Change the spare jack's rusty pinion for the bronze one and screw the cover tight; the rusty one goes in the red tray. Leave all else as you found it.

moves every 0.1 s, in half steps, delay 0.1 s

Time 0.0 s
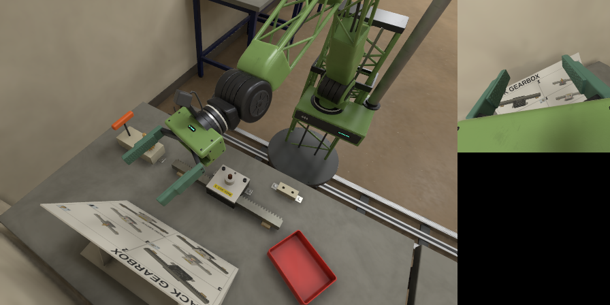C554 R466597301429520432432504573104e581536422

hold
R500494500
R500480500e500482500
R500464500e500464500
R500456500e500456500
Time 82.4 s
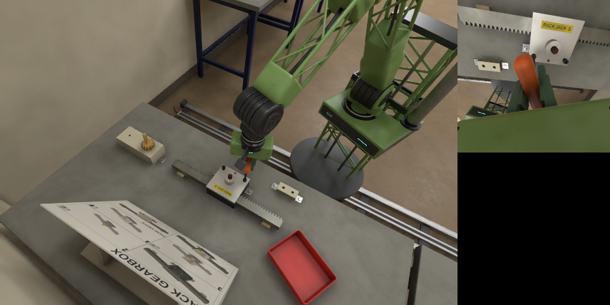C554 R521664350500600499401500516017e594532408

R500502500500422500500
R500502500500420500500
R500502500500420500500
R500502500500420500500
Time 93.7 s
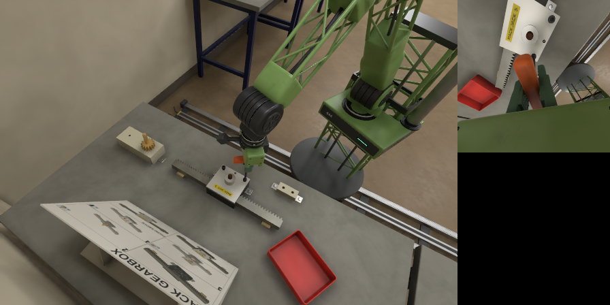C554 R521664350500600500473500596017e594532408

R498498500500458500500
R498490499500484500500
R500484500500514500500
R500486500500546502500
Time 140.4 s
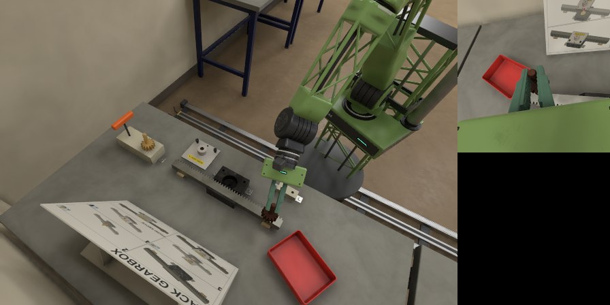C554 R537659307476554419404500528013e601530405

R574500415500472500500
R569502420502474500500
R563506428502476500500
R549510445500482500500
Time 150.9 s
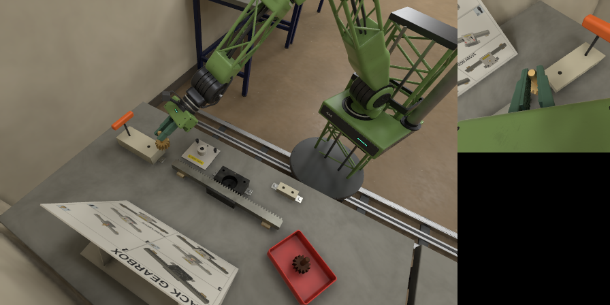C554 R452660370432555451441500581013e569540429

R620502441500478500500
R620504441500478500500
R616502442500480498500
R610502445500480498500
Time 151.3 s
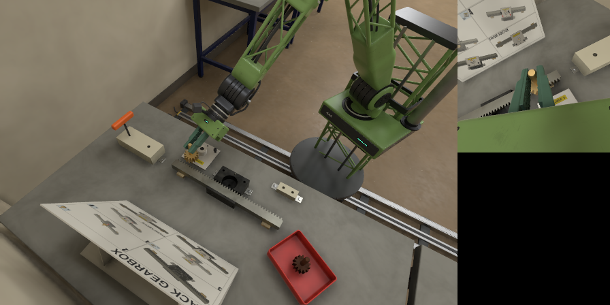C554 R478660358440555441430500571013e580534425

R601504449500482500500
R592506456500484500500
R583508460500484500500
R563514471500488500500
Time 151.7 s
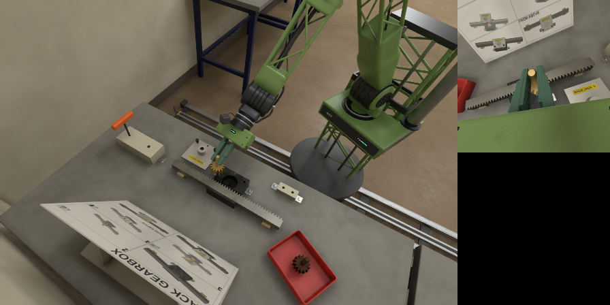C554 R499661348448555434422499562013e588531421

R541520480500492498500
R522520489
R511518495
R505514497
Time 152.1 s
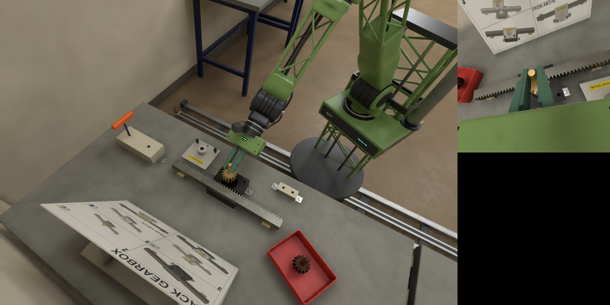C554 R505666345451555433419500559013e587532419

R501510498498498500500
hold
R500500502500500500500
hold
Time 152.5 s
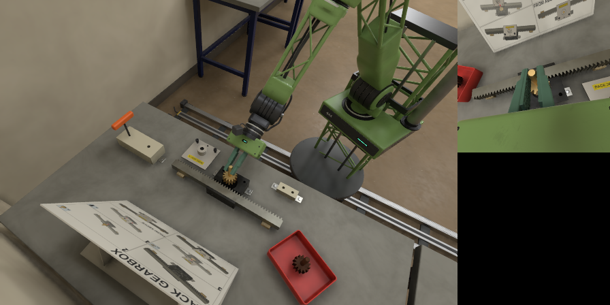C554 R505667345451555432419501559013e586533418

hold
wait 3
R500504500
R500512498
R500518498
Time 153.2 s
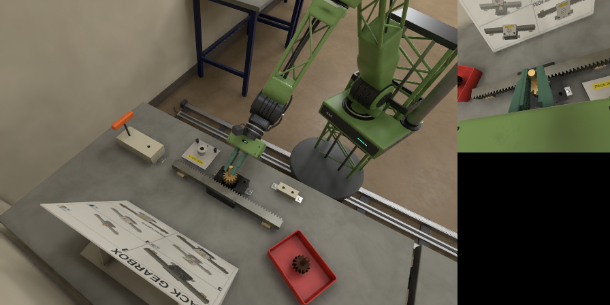C554 R505668345451555432419500559013e585533417

R502520500
R502520501
R500518500
R500516500
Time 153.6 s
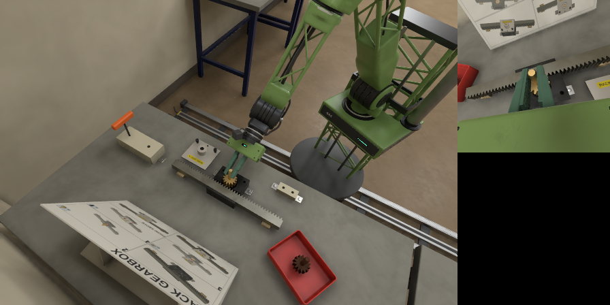C554 R505672345451555432419500559013e583535416

R500514500
R500514500
R500514502
R502514501
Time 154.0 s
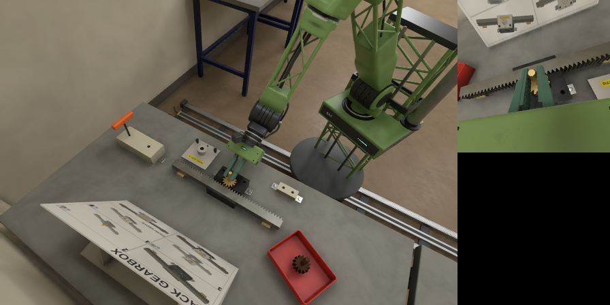C554 R505676345451555432419500559013e580538414

R500514500
R500514500
R500510500
hold
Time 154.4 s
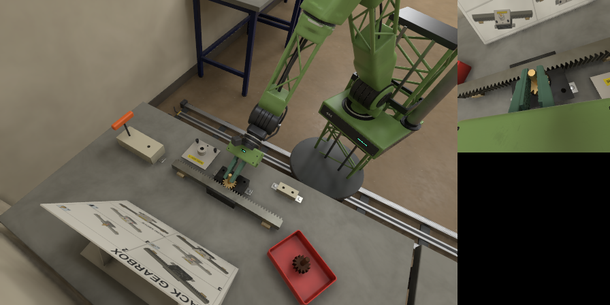C554 R505679345451555432419500559013e578540413

R500500500
hold
hold
R500502500500500500523
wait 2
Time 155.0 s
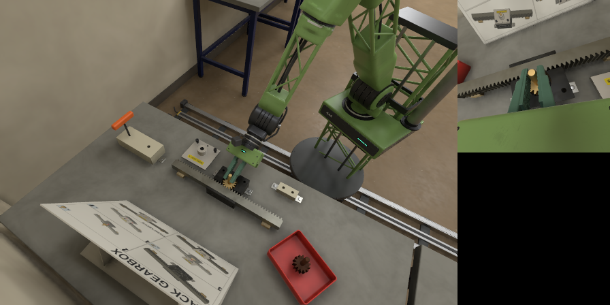C554 R505680345451555432419500559024e578540413

hold
hold
hold
R500494500
R500484500
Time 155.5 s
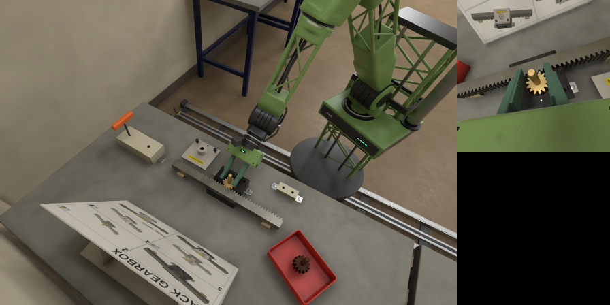C554 R505679345451555432419500559036e578540413

R500470500
R500454500
R497450505
R491454514
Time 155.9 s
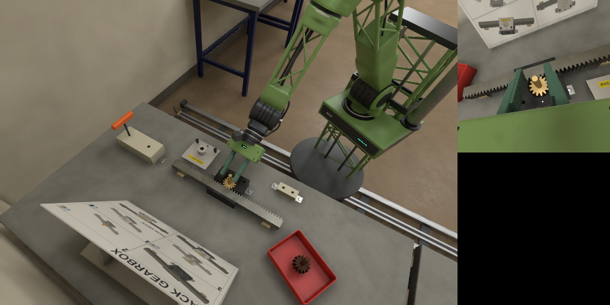C554 R505670345451555432419500559036e584535417

R474468537500502500514
R454478568500504500500
R441488590500504500500
R438498595502504500500
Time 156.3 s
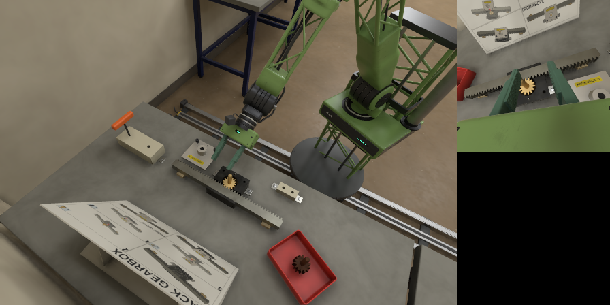C554 R496665358449555433420500561050e583532427

R441504590502504500500
R445508581502504500500
R454514568
R467520551500504500500
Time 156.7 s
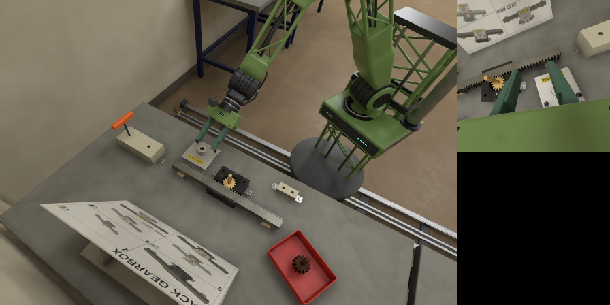C554 R484667376448556435422500562050e576534437

R477528534
R485536522
R491538514
R496532507
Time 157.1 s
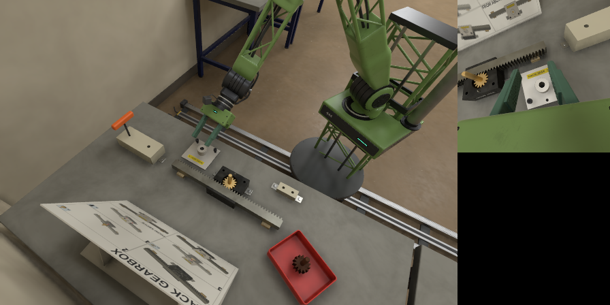C554 R480673382447556436423500563050e570537438

R497526503502500500500
R498520500
R500510500
hold
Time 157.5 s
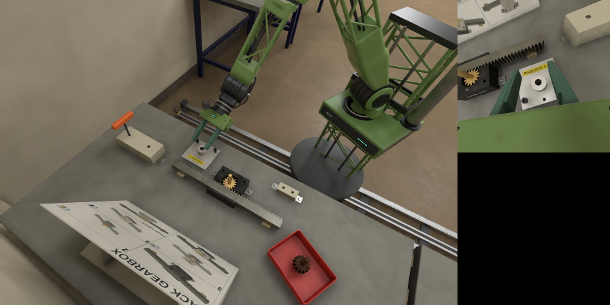C554 R480678382447556436423500563050e566541438

hold
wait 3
R500512500
R500526500
R500542500
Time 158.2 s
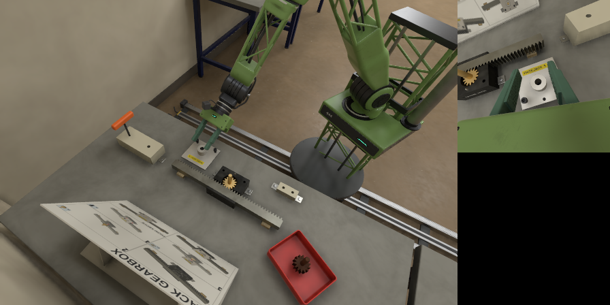C554 R480680382447556436423500563050e564542437

R500546502
R499538502
R500524500
hold
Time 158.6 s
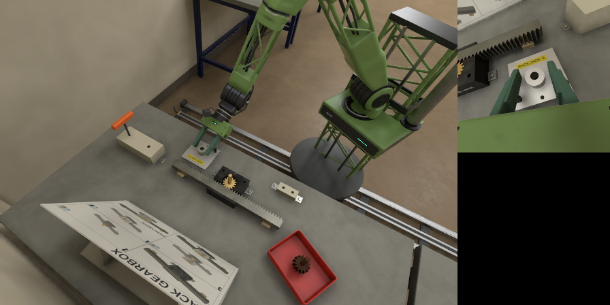C554 R480689383447556436423500563050e558548436

R500502500
hold
R500502500500500498460
R500500500500500500460
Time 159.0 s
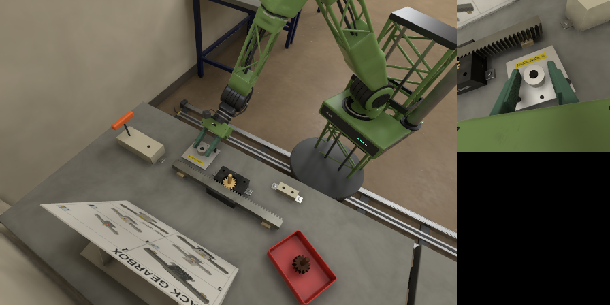C554 R480689382448556436423500563050e558548436

R500500500500502500460
R500500500500502500460
R500500500500500500490
R500500500500498500490
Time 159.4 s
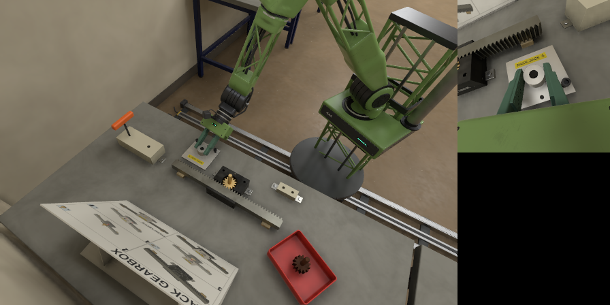C554 R480689382447556437423500564035e558548435

R500500500500500500490
hold
hold
hold
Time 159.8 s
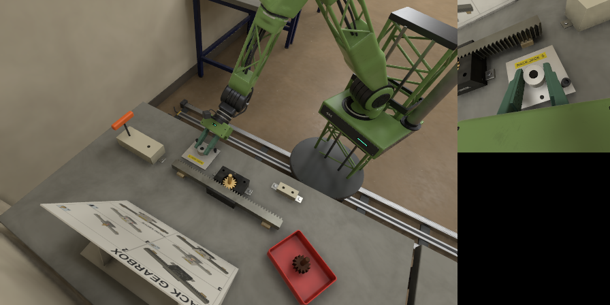C554 R480689383447556436423500564035e558548435

hold
R500492500
R500482500
R502466500
R500454500
R500436502
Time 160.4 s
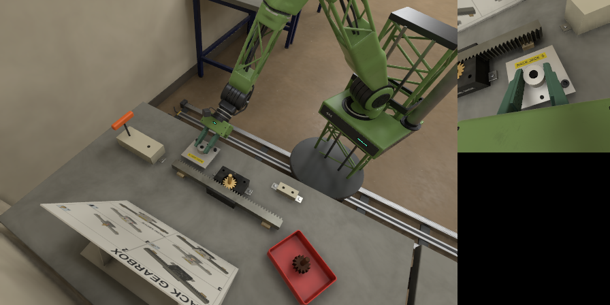C554 R480686382447557437423500564035e560545436

R500424500
R505420497
R508428490
R514438480
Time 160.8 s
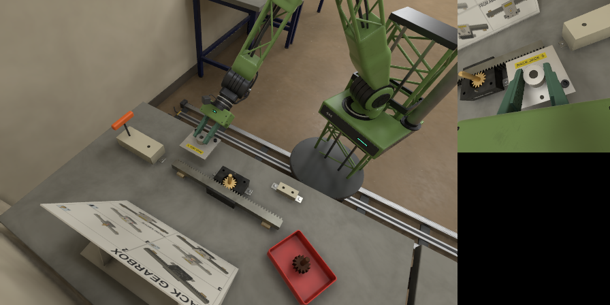C554 R480669382447557437423500564035e574534439

R523450466498500500500
R538464444
R550478424499500502500
R560490414
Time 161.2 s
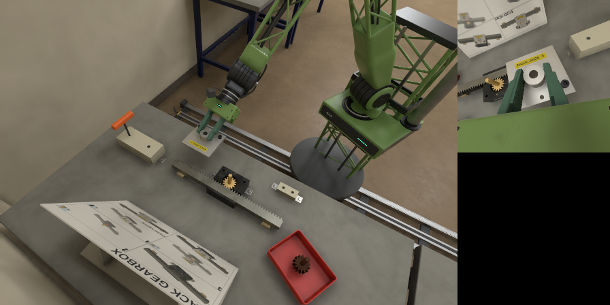C554 R485660375447556436423500564035e582530437

R562500413
R557504419
R552508426500498498500
R540514443
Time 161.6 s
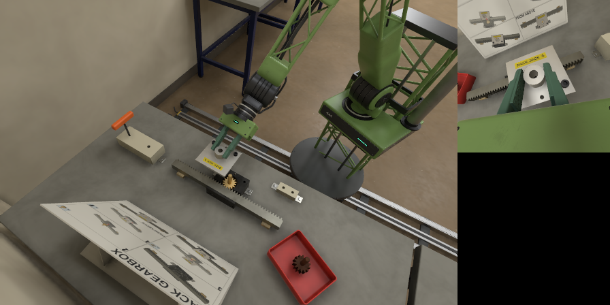C554 R500660354447556436423500564035e591528424

R528516463
R516518480
R508516490
R503512495
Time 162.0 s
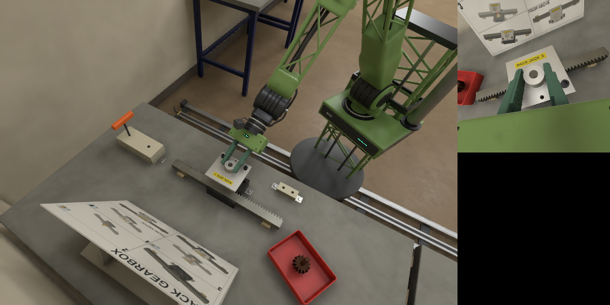C554 R505663346448556436423500564035e590530419

R501506498500500500500
R500502500
hold
hold
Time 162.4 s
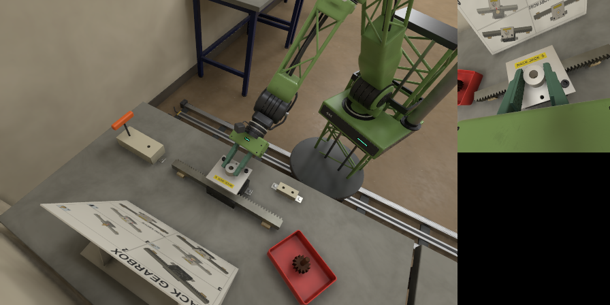C554 R505665346448556436423500564035e590531418

hold
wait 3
R500508502
R500516502
R500520500
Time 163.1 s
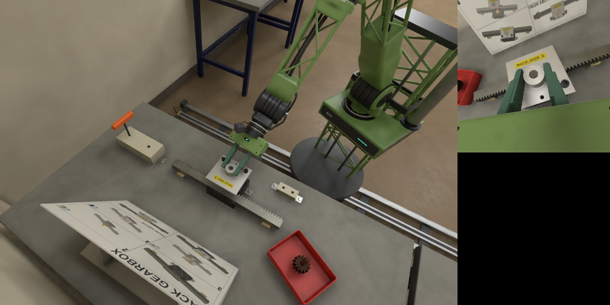C554 R505666346448556436423501564035e588532418

R502516500
R500510500
hold
hold
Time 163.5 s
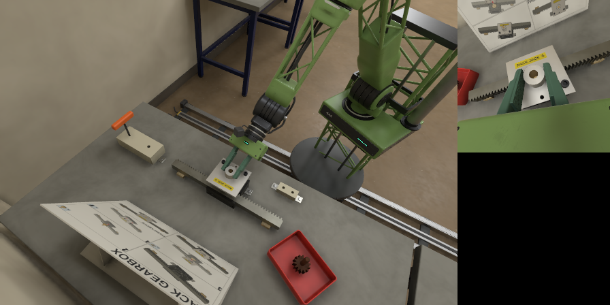C554 R505669346448556436423500564035e587533416

hold
R500506502
R500516502
R500526500
R502528500
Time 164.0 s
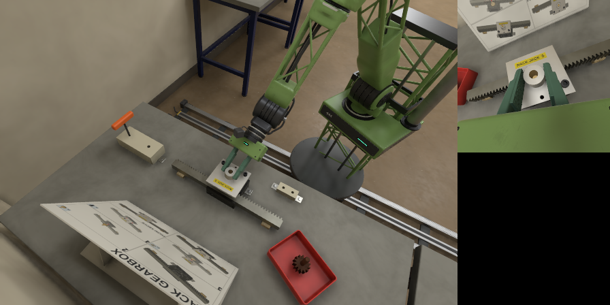C554 R505671346448556436423501564035e585534416

R500524500
R500518500
R500512500
R500510500
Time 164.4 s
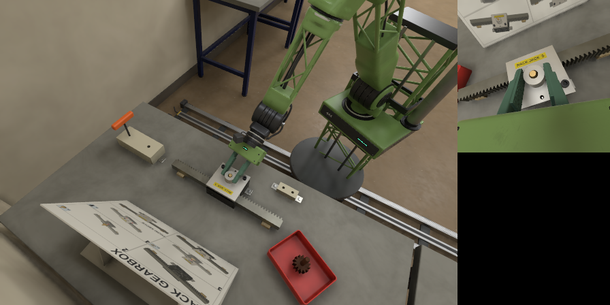C554 R505677346448556436423501564035e582537413

R500510500
R500510502
hold
R500502500
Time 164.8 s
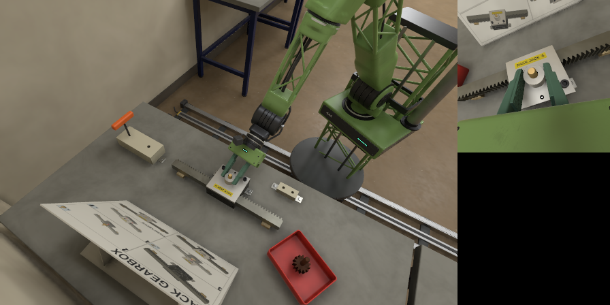C554 R505679346448556436423500564035e580539412

hold
hold
R500502500500500500515
hold
